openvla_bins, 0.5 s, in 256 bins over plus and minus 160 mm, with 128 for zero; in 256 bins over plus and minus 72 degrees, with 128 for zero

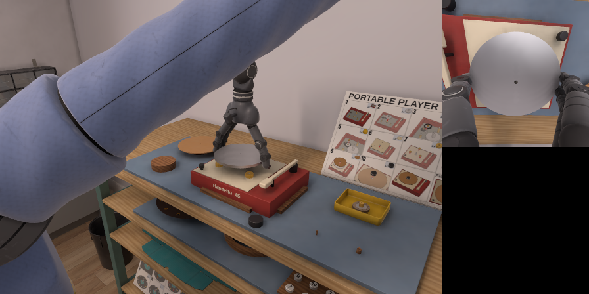R 65 22 965, 0 91 41, -75 -27 60, 152, tips 0 -95 175, 15 94 176, -15 93 176. Base. Camera 506, -3 -92 -39

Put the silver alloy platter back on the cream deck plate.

128 130 129 128 128 128 252 128 128 128 128 128 128 128 129 128 128 128 128
